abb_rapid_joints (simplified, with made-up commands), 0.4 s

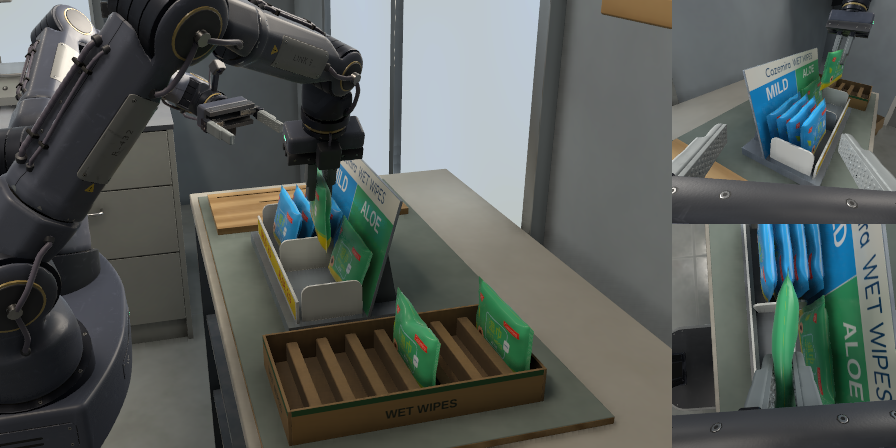R joints -19 40 15 84 -9 56 126, 481 68 211, 0 37 -93, 100 0 0, 15. L joints 79 45 40 72 32 88 61, 441 456 203, 46 -87 -19, -88 -47 0, 110. Torso joints 504. Base. Camera 234 -1009 611, 23 90 -38, 97 -25 -2
T_ROB_R: MoveAbsJ [-19.1,40.4,14.8,83.5,-9.5,56.2,125.7], v10, fine, tool0;
T_ROB_R: g_MoveTo 15.0;
T_ROB_L: MoveAbsJ [79.0,45.1,40.2,72.1,32.0,88.1,60.7], v10, fine, tool0;
T_ROB_L: g_MoveTo 109.7;
Set_torso [504.4];
Set_base [0.0,0.0,0.0];

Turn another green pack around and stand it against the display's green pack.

T_ROB_R: MoveAbsJ [-17.1,43.9,15.1,84.6,-10.1,53.1,120.6], v100, fine, tool0;
T_ROB_R: g_MoveTo 13.3;
